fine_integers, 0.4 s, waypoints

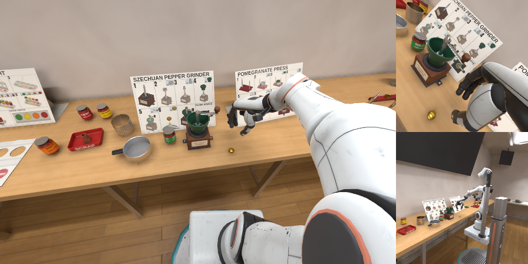R 480 -37 938, 2 1 -100, 86 50 2, 38, tips 21 37 176, 34 96 178, 9 96 178, -14 57 94, -30 55 85. Base. Head -1 48. Camera 19 155 1426, 67 -1 -74, -2 -100 0
47983,-3678,93800,15624,27161,299,3777,2126,3712,17637,3382,9628,17811,889,9611,17788,-1389,5703,9406,-2985,5533,8467,0,0,0,-170,8393

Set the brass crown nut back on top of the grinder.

46126,-3521,87947,9417,29997,159,3793,2056,3695,17638,3381,9638,17811,888,9617,17785,-1403,5777,9363,-2944,5537,8446,0,-8,-4,-169,8394
